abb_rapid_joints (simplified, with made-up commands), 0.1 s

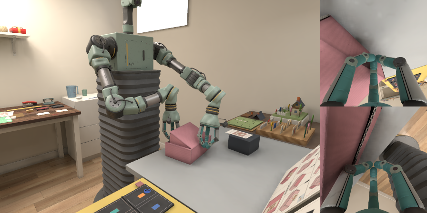R joints 38 12 -64 101 85 -129 -69, 403 -9 851, 4 3 -100, -100 -9 -4, 5, tips 0 -11 147, 9 5 147, -9 5 147. L joints 59 8 -69 51 94 -84 -115, 596 9 861, 2 -31 -95, 100 7 0, 2, tips 0 12 145, 10 2 143, -4 -2 144. Torso joints 490. Base. Camera 1034 -722 1236, -69 69 -22, 70 71 1
T_ROB_R: MoveAbsJ [38.3,11.9,-64.3,100.7,85.1,-129.2,-69.3], v10, fine, tool0;
T_ROB_R: g_MoveTo 5.3;
T_ROB_R: Set_thumb [0.0,-11.1,146.8];
T_ROB_R: Set_index [8.8,5.0,146.5];
T_ROB_R: Set_middle [-9.3,5.2,146.5];
T_ROB_L: MoveAbsJ [59.4,7.7,-68.7,51.1,94.3,-84.0,-115.1], v10, fine, tool0;
T_ROB_L: g_MoveTo 1.7;
T_ROB_L: Set_thumb [0.0,12.2,144.6];
T_ROB_L: Set_index [9.6,1.7,143.1];
T_ROB_L: Set_middle [-4.2,-2.0,144.2];
Set_torso [490.1];
Set_base [0.0,0.0,0.0];

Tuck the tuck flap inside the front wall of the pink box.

T_ROB_R: MoveAbsJ [38.5,11.7,-64.3,100.1,85.6,-129.4,-69.5], v30, fine, tool0;
T_ROB_R: g_MoveTo 6.4;
T_ROB_R: Set_thumb [0.0,-12.7,147.5];
T_ROB_R: Set_index [8.8,4.9,146.5];
T_ROB_R: Set_middle [-10.1,4.9,146.4];
T_ROB_L: MoveAbsJ [59.3,7.8,-68.8,51.6,94.1,-83.7,-114.7], v20, fine, tool0;
T_ROB_L: g_MoveTo 0.0;
T_ROB_L: Set_thumb [0.0,9.6,143.7];
T_ROB_L: Set_index [5.7,-1.4,142.2];
T_ROB_L: Set_middle [-1.6,0.8,142.4];
